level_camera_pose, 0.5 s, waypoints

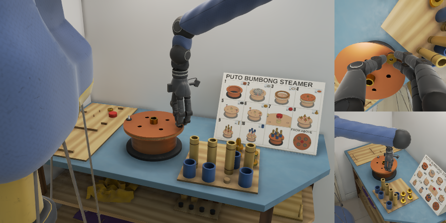R 50 554 1184, 1 100 -1, 35 -1 -94, 16, tips 0 -20 177, 15 19 178, -15 18 178. Base. Camera 696, 0 40 92, 100 0 0
R513639546501600499535499406016t500500500i500500500m500500500 B500500500

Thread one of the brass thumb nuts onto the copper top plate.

R513639546501600500445500417001t500512496i500489496m500490497
